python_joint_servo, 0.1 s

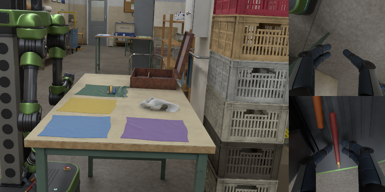R joints -98 -27 75 52 -49 70, 3 -122 278, 2 0 -100, 99 -13 2, 23, tips 0 -20 146, 12 19 146, -12 20 146. L joints 92 -10 119 -14 -76 -149, 61 582 582, 12 -3 -99, -52 85 -9, 30, tips 0 24 146, 12 -23 147, -12 -23 147. Torso joints 370. Base. Camera 666 -1804 1286, -1 97 -25, 100 2 5
right.servo_j([-1.709, -0.471, 1.304, 0.911, -0.863, 1.217])
right.gripper.move(0.023)
right.move_thumb(0.000, -0.020, 0.146)
right.move_index(0.012, 0.019, 0.146)
right.move_middle(-0.012, 0.020, 0.146)
left.servo_j([1.600, -0.177, 2.075, -0.236, -1.328, -2.597])
left.gripper.move(0.030)
left.move_thumb(0.000, 0.024, 0.146)
left.move_index(0.012, -0.023, 0.147)
left.move_middle(-0.012, -0.023, 0.147)
torso.move(0.370)
base.move(0.000, 0.000, 0.000)

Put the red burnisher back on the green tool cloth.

right.servo_j([-1.708, -0.468, 1.298, 0.913, -0.862, 1.213])
right.gripper.move(0.016)
right.move_thumb(0.000, -0.017, 0.145)
right.move_index(0.012, 0.017, 0.146)
right.move_middle(-0.012, 0.018, 0.146)
